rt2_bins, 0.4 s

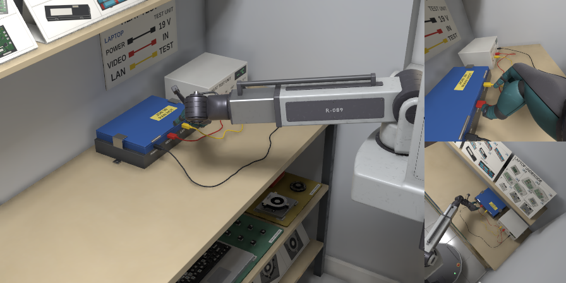R 720 105 141, 71 -7 -70, -14 -99 -4, 28, tips 19 13 123, 15 75 123, 6 37 87, -9 31 79, -18 33 70. Base. Camera -300 1497 1074, 47 -72 -51, -84 -54 -2

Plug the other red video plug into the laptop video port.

0 92 128 171 123 152 155 196 127 129 128 128 128 128 128 128 128 128 128 128 128 128 128 128 128 128
